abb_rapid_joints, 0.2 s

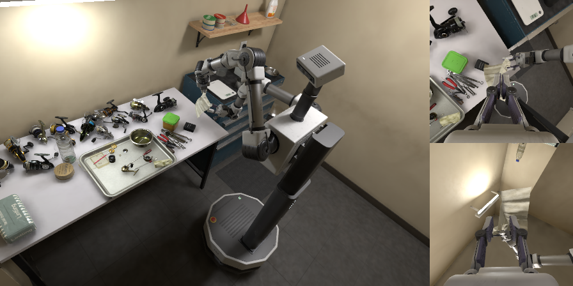R joints 93 -6 87 120 -108 -9, 592 -18 946, 35 87 35, -86 45 -25, 32. L joints 148 -13 100 57 -44 113, 595 67 1108, 21 -45 -87, -60 -76 25, 1. Torso joints 678. Camera -225 1028 1940, 40 -60 -70, -69 -70 21
T_ROB_R: MoveAbsJ [93.2,-5.6,86.6,119.7,-107.6,-9.1], vmax, fine, tool0;
T_ROB_R: g_MoveTo 32.3;
T_ROB_L: MoveAbsJ [147.9,-13.4,99.5,56.7,-44.4,113.0], vmax, fine, tool0;
T_ROB_L: g_MoveTo 1.5;
Set_torso [677.8];

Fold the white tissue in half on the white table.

T_ROB_R: MoveAbsJ [93.3,-5.5,86.7,119.6,-107.6,-9.1], vmax, fine, tool0;
T_ROB_R: g_MoveTo 1.9;
T_ROB_L: MoveAbsJ [147.9,-13.4,99.5,56.7,-44.4,113.1], vmax, fine, tool0;
T_ROB_L: g_MoveTo 0.1;
